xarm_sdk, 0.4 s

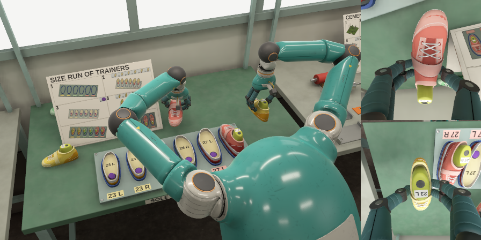R 365 -224 172, -1 0 -100, 21 98 0, 34, tips 0 -26 144, 12 26 146, -12 26 146. L 615 2 92, 33 -19 -92, 51 86 0, 43, tips 0 41 145, 12 -20 147, -12 -18 147. Base. Camera -353 534 1015, 65 -36 -67, -51 -86 -2
right.set_servo_cartesian([365.0, -223.6, 172.0, -179.7, -0.4, 167.9])
right.set_gripper_position(232)
right.move_thumb(0.0, -25.6, 144.4)
right.move_index(11.5, 25.5, 146.3)
right.move_middle(-11.5, 26.2, 146.3)
left.set_servo_cartesian([614.8, 2.5, 91.7, 179.8, 22.3, 149.2])
left.set_gripper_position(290)
left.move_thumb(0.0, 41.2, 145.4)
left.move_index(11.5, -19.8, 146.6)
left.move_middle(-11.5, -18.2, 146.5)
base.move(0.0, 0.0, 0.0)

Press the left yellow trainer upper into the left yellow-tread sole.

right.set_servo_cartesian([365.0, -223.6, 173.4, -179.7, -0.3, 167.9])
right.set_gripper_position(131)
right.move_thumb(0.0, 5.7, 129.8)
right.move_index(11.5, -0.5, 136.4)
right.move_middle(-11.5, -0.7, 136.4)
left.set_servo_cartesian([560.1, -1.4, 145.2, 179.6, 22.4, 109.0])
left.set_gripper_position(193)
left.move_thumb(0.0, 5.8, 135.6)
left.move_index(11.5, 7.7, 134.9)
left.move_middle(-11.5, 7.4, 135.6)
